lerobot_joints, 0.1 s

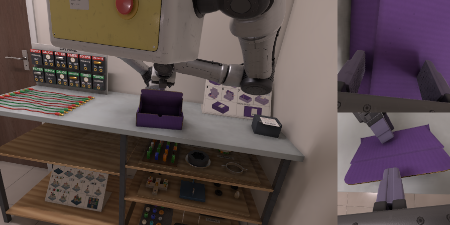R joints 57 13 -96 122 10 -89 81, 378 84 223, 64 32 -70, 44 -90 0, 0. L joints 70 31 -110 62 140 -68 -47, 512 170 101, -44 -60 -67, -64 -31 70, 80. Torso joints 602. Base. Camera -395 -296 415, 86 38 -34, 43 -90 10
{"right_j1.pos": 56.9, "right_j2.pos": 12.8, "right_j3.pos": -95.9, "right_j4.pos": 122.4, "right_j5.pos": 10.2, "right_j6.pos": -89.4, "right_j7.pos": 80.7, "right_grip.pos": 0, "left_j1.pos": 69.6, "left_j2.pos": 30.9, "left_j3.pos": -109.8, "left_j4.pos": 62.2, "left_j5.pos": 140.4, "left_j6.pos": -68.2, "left_j7.pos": -47.2, "left_grip.pos": 85, "t1.pos": 602.4, "forward.pos": 0.0, "left.pos": 0.0, "turn_left.pos": 0.0}

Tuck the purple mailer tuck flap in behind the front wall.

{"right_j1.pos": 56.6, "right_j2.pos": 12.9, "right_j3.pos": -96.1, "right_j4.pos": 121.9, "right_j5.pos": 9.8, "right_j6.pos": -88.8, "right_j7.pos": 80.7, "right_grip.pos": 0, "left_j1.pos": 69.6, "left_j2.pos": 30.9, "left_j3.pos": -109.8, "left_j4.pos": 62.4, "left_j5.pos": 140.3, "left_j6.pos": -68.0, "left_j7.pos": -47.1, "left_grip.pos": 85, "t1.pos": 602.2, "forward.pos": 0.0, "left.pos": 0.0, "turn_left.pos": 0.0}
